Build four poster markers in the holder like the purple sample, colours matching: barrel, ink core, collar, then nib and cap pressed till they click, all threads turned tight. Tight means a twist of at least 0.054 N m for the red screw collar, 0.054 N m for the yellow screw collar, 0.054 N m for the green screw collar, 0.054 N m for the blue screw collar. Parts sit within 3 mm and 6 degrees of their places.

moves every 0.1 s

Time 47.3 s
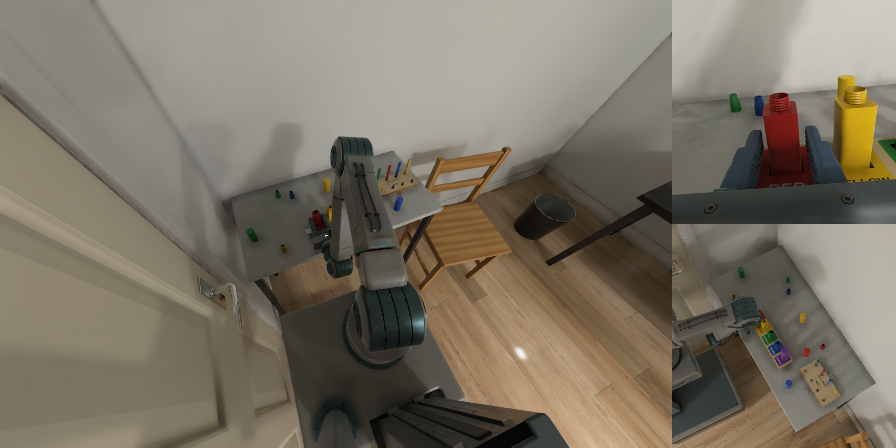C555 R482678383462507592592499538038e512597369 E481555

hold
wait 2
R500490500499500500500
R499478502497500499500
R498465509492501497500
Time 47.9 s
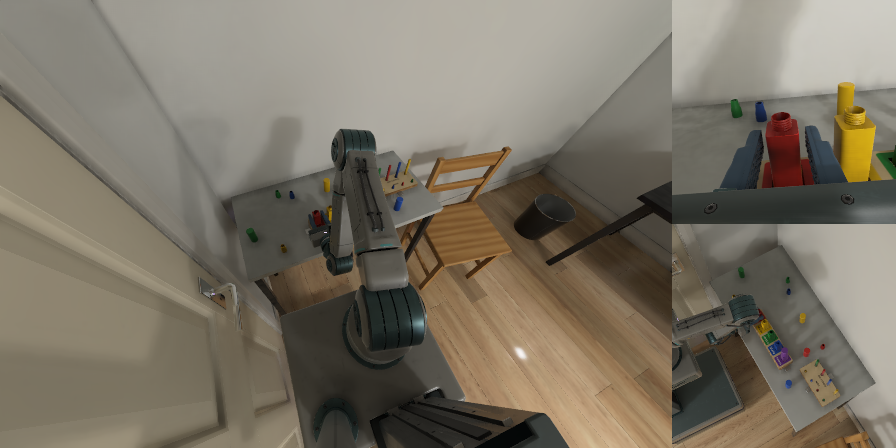C556 R482672383462511592592499538038e512591368 E481555

R499458516487501494491
R511464528481504492500
R527477537477508491500
R541490542476511492500
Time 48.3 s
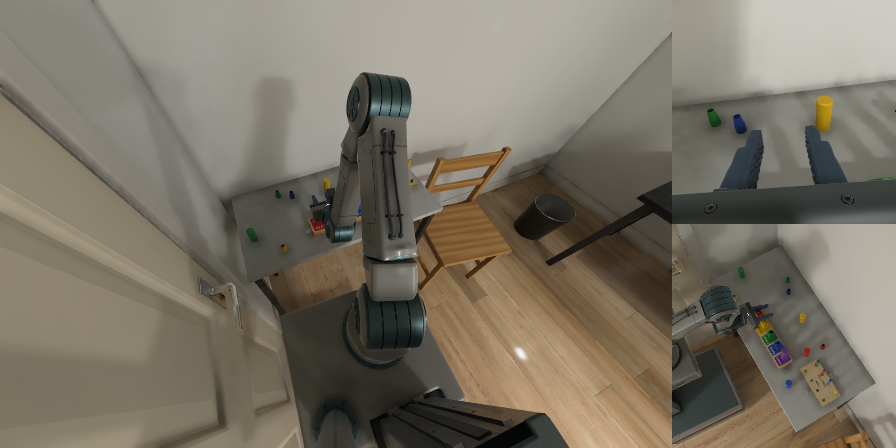C555 R489659396472539588595499530038e520555352 E481555

R550498541476513494500
R554502539477513495500
R555504536478512495500
R556504534479509496500
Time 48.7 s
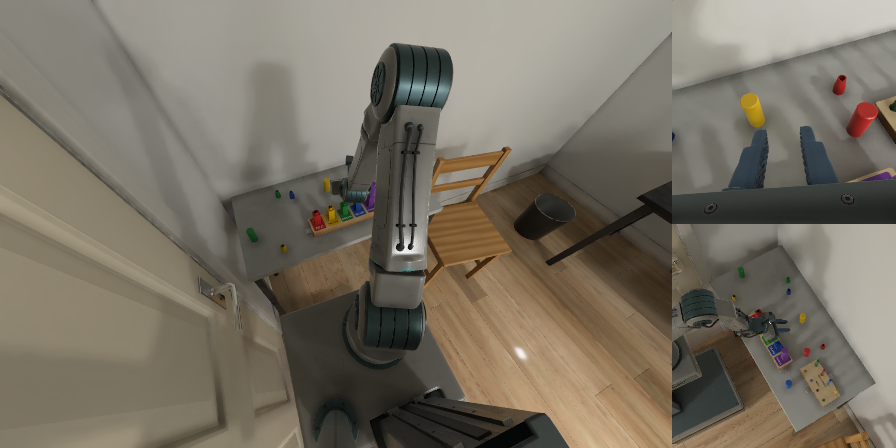C555 R511660411490566575599500513029e528541339 E481555

R555504533479506497500
R555503532479501497500
R554503531479496497500
R555502531479492497500
